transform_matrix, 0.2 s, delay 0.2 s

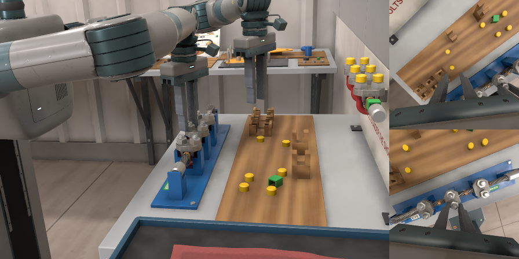R 497 28 91, 0 0 -100, -44 -90 0, 26. L 656 154 131, 1 0 -100, -45 -89 0, 35. Camera 818 -1006 447, -27 91 -33, 96 26 -6
right matrix: 0.896 -0.443 -0.002 0.497 -0.443 -0.896 0.000 0.028 -0.002 0.001 -1.000 0.091; gripper: 0.026
left matrix: 0.894 -0.447 0.006 0.656 -0.447 -0.894 -0.003 0.154 0.007 0.000 -1.000 0.131; gripper: 0.035

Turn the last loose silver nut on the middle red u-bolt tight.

right matrix: 0.890 -0.456 -0.001 0.498 -0.456 -0.890 -0.002 0.027 0.000 0.003 -1.000 0.091; gripper: 0.042
